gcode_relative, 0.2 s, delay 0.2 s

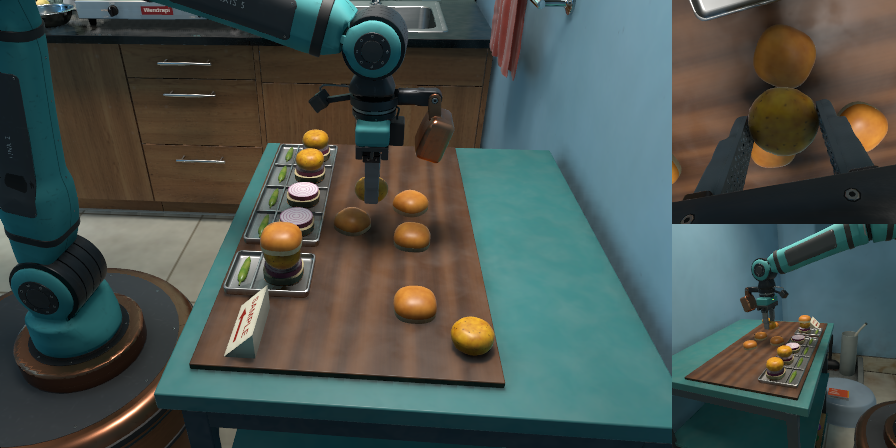R 682 -36 92, 0 0 -100, -1 100 0, 50. Base. Camera 712 -794 518, -10 83 -55, 99 11 -1

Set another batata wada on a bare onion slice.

G91 G1 X-38.0 Y23.9 Z-11.7 A0.0 B0.0 C0.0 S47.5
